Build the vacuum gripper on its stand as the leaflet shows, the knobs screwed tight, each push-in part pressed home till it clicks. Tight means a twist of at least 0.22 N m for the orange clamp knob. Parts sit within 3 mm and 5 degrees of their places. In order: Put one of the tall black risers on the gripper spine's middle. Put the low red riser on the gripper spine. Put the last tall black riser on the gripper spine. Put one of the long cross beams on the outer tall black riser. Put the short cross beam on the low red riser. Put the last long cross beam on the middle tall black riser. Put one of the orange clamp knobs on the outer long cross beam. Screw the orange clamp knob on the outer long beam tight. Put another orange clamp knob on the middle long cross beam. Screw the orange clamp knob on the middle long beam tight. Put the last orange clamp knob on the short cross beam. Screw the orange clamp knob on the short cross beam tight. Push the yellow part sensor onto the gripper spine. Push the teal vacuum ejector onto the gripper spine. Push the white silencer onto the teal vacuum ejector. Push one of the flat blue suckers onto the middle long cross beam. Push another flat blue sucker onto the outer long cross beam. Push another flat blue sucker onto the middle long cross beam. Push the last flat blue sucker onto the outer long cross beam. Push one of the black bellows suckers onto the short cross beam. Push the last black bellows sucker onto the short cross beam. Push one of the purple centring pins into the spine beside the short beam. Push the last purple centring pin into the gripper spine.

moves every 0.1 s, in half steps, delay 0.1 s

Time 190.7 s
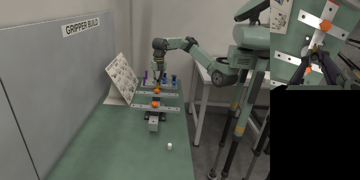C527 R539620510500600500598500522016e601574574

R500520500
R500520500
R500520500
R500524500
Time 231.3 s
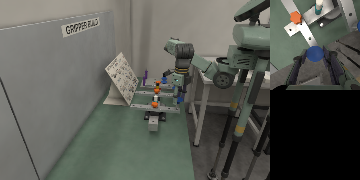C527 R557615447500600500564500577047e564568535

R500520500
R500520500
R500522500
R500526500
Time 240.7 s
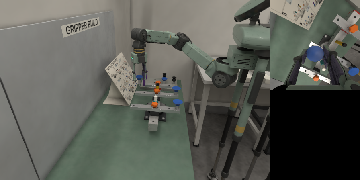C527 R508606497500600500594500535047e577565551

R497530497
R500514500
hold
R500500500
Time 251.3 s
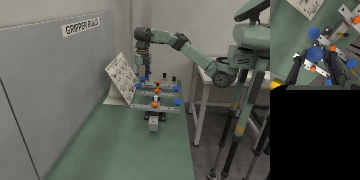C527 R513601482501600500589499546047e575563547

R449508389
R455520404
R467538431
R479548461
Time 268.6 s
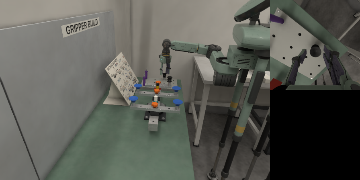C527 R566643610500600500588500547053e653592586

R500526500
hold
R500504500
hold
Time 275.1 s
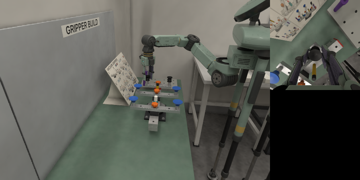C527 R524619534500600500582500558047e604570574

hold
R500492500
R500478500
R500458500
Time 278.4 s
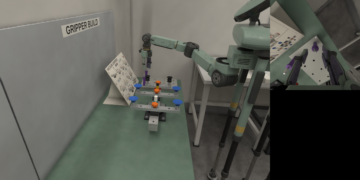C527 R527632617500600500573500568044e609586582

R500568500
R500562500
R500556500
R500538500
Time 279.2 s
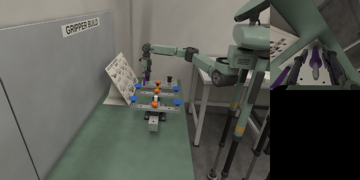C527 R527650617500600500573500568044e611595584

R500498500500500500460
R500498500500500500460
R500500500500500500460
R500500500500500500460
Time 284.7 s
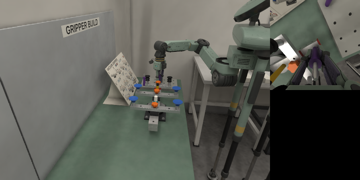C527 R545631546500600500564500577019e627580584

R500500500
R500498500
R500484500
R500466500
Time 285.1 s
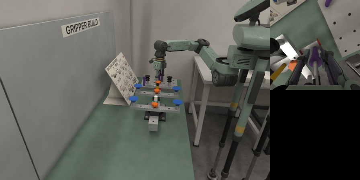C527 R546630546500600500564500577033e627579584

R500436500e495476491
R500408500e493464486
R499402503e494458483
R496406506500500500511e491460482
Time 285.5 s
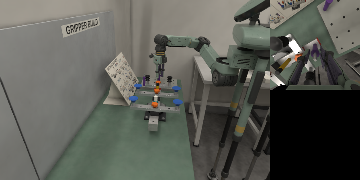C527 R545618546500600500564500577033e627575582

R482430528500498500500
R464458553499494498500
R446490581499492498500
R433514597502490499500
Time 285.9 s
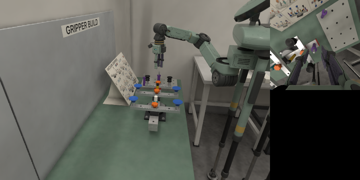C527 R541603554500600499562500579044e622570579

R430536602503490501500
R432546601503490501500
R441556589503490501500
R452560573503492501500
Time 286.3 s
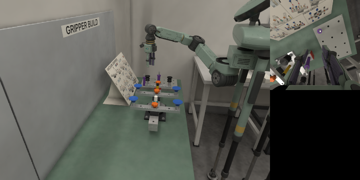C527 R529608571500600499557500582044e614574580

R468562548
R484558525501498502500
R493546511
R498530505
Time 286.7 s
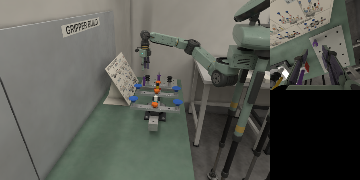C527 R522620582501600499554500584044e609581580

R499514503
R500506500
hold
hold
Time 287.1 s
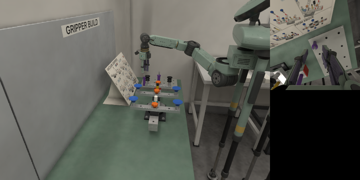C527 R521624583500600500554500584044e609583581

hold
R499514498
R501530497
R501548497
R502562499
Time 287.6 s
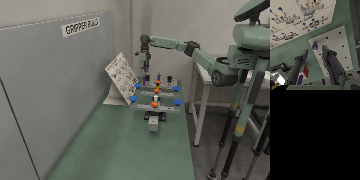C527 R521628582500600500554500584044e610585582

R500568500
R500568500
R500562500
R500554500
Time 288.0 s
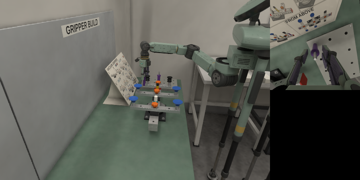C527 R521642582500600500554500584044e611592584

R500540500
R500526500
R500512500
hold
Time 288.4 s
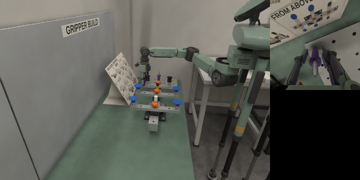C527 R521649582500600500554500584044e612595584

hold
R500500500500500500460
R500500500500500500460
R500500500500500500460
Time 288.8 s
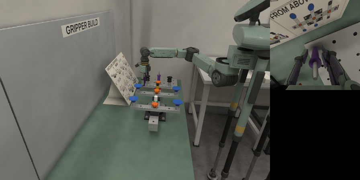C527 R521650582500600500554500584037e612595584

R500500500500500500463
hold
hold
hold
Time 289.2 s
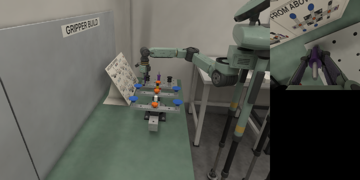C527 R521650582500600500554500584018e612595584

hold
hold
hold
R500490500
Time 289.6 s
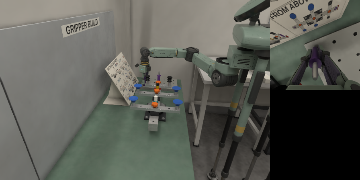C527 R521650582500600500554500584018e612595584

R500480500
R500466500
R500454500
R500428500
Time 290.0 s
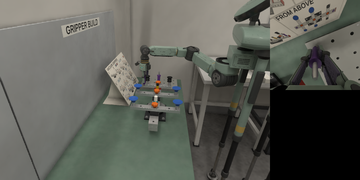C527 R521645582500600500554500584018e611593584

R500404500
R499382498
R499376492e486446479
R501380468502498499500
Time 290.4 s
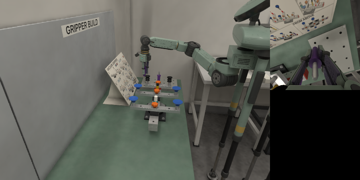C527 R521621582500600500554501584018e610581581

R504396439502496499500
R503424408499494498500
R504448388499494498500
R504466375499494498500
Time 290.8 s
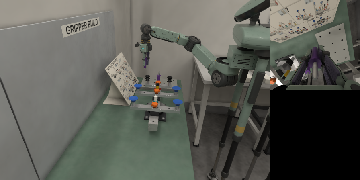C527 R522605568500600500551500586018e608573577

R505478373500494500500
R504490371498494501500
R504496371498494501500
R504500371497494499500
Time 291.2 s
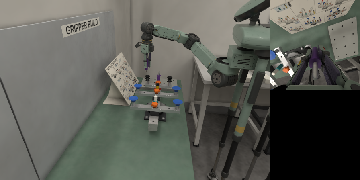C527 R523601541500600501547499588018e604568573

R504500369497492499500
R504500371498492501500
R506500370498494501500e449486459
R506498370498494501500e444486452
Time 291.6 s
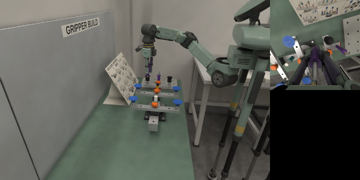C527 R524601511500600501542499591018e593563564

R504498369497494499500e432502448
R504500371500494500500e426512444
R506500368500492500500e429504434
R506500368498492501500e439490426
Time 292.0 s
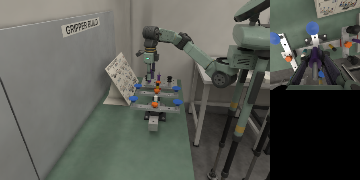C527 R525601484500600501538499593018e579564552

R504500371498494501500e437502421
R504506371498494501500e433518416
R504516371498494501500e438518410
R505530373498494501500
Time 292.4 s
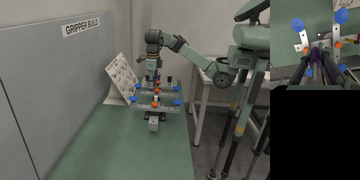C527 R526602461501600500534499594018e569564539

R504542382498494501500
R502562406498494501500
R502574434
R500574466499498503500
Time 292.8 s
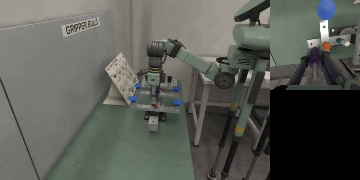C527 R526614437501600500530499595018e558569520

R501564485
R499546498
R499528503
R499514503
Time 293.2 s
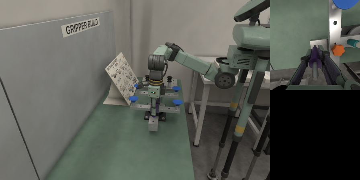C527 R526624436500600500530500595018e556573520

hold
hold
hold
R500506500
R500514500
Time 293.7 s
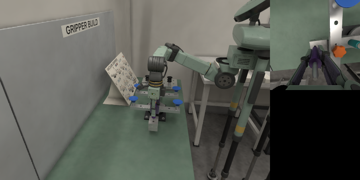C527 R526625436500600500530500595018e556573520

R500520500
R500520500
R501518502
R501518502
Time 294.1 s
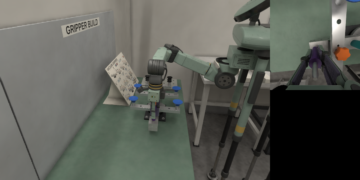C527 R526629436499600500530500595018e556575521

R500522500
R500522500501500497500
R500522500
R500524500
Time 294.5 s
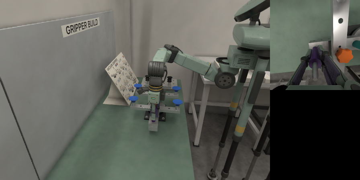C527 R526631436499600500530500595018e556575521

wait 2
R500512500
R500508500
R500500500
R500496500
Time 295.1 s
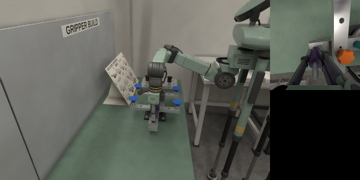C527 R526631436500600500530500595018e555576521

R500494500
hold
hold
R502494499500500500515
hold
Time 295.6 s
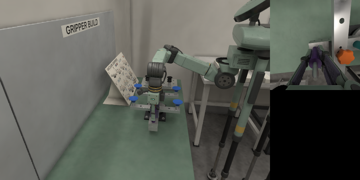C527 R526631436500600500530500595018e555576521

hold
hold
hold
hold
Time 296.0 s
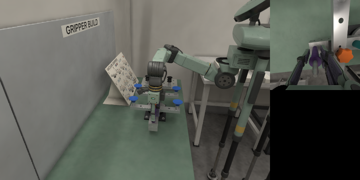C527 R527631435500600500530500595033e555575521

R500494500
R498480501
R500454500
R500424500e508474493
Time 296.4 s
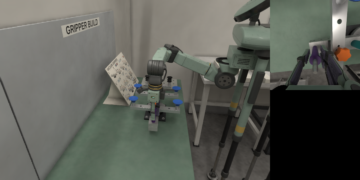C527 R526626436500600500530500595033e556573520

R503404501500500500540
R503392501500500500540
R516398509500500500540
R538416522500500500540
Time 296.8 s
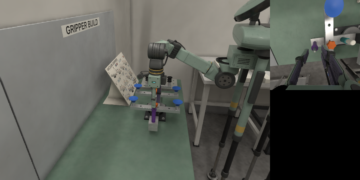C527 R528606436500600500530500595047e559565518

R560442536
R573468542e517496547
R570486541e506518545
R560494536e505518538
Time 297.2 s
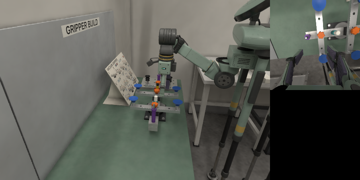C527 R541597444499600500530501595080e564563527

R546498526
R532498518
R516498509
R506500504
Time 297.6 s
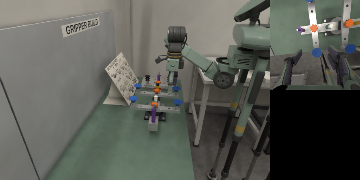C527 R548596448500600500530500595080e565563532

hold
hold
hold
hold
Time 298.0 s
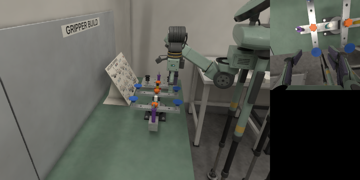C527 R548596448500600500530500595080e565563532

hold
hold
hold
hold
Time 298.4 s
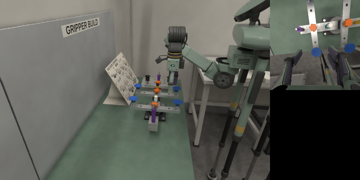C527 R548596448500600500530500595080e565563532

done
